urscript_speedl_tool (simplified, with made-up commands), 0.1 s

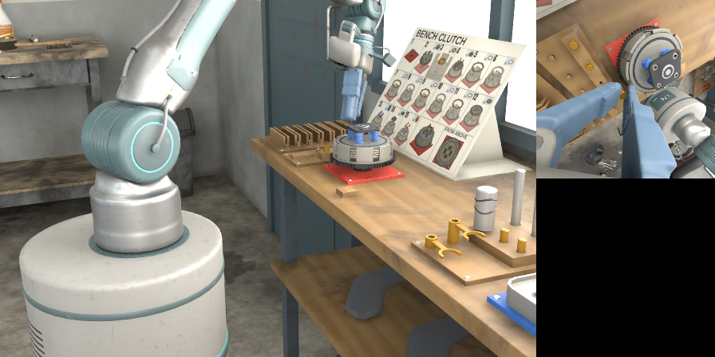R 169 337 1451, -15 94 -31, -37 -35 -86, 9. Base. Camera 437, -1 31 95, 100 3 0

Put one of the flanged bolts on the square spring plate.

speedl(in_tool([0.087, 0.091, -0.036, -0.03, -0.17, 0.43]), a=5)
rq_move(254)
set_base([0.000, 0.000, 0.00])
